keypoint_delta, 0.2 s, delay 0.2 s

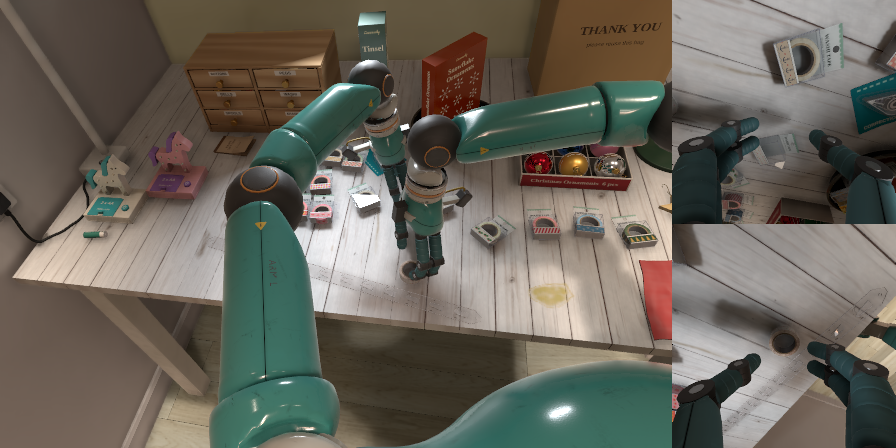R 43 644 462, -15 99 -8, 36 -2 -93, 51, tips 0 -34 145, 12 33 146, -12 33 146. L 42 642 634, 18 98 1, -5 0 100, 54, tips 0 36 145, 12 -35 147, -12 -35 147. Camera 697, -10 76 64, 99 13 0

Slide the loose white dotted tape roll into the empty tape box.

R506503501500498510485498497t500500500i500500500m500500500 L539500482493501507504501499t500500500i500500500m500500500
